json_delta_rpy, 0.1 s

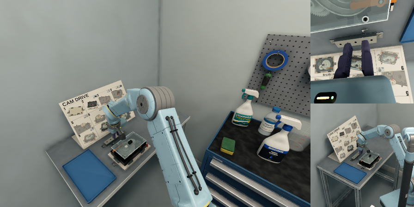R 649 151 97, 13 8 -99, -52 85 0, 19. Base. Camera 23 151 682, 79 -31 -53, -37 -93 0

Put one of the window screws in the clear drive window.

{"arm": {"position": {"x": 7.1, "y": 8.8, "z": -10.0}, "rotation": {"roll": -1.2, "pitch": 2.4, "yaw": 0.4}}}
